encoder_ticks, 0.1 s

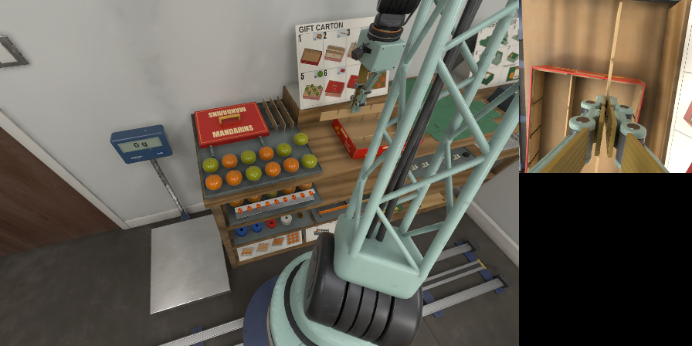R joints 49 26 115 -1 39 -118, 461 -503 142, 0 -2 -100, 94 -33 0, 2. Torso joints 78. Camera 44 171 640, 53 -32 -79, -52 -86 0
2605,2340,3351,2032,2492,700,2,78

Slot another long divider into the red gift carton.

2641,2359,3319,2008,2499,690,0,78
